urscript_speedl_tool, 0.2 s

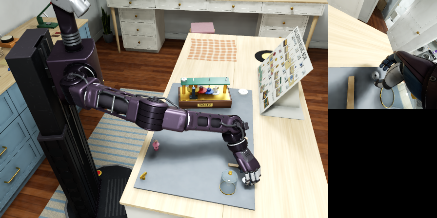R 255 774 562, -1 100 0, 60 0 -80, 34, tips 12 16 104, 18 62 105, 3 62 105, -11 63 102, -23 64 92. Base. Camera 1704, -3 64 77, 100 5 0

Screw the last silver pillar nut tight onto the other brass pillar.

speedl(in_tool([0.000, 0.005, 0.055, 0.00, 0.00, 0.00]), a=5)
rq_move(148)
set_thumb([0.000, 0.000, 0.000])
set_index([0.000, 0.000, 0.000])
set_middle([0.000, 0.000, 0.000])
set_ring([0.000, 0.000, 0.000])
set_little([0.000, 0.000, 0.000])
set_base([0.000, 0.000, 0.00])
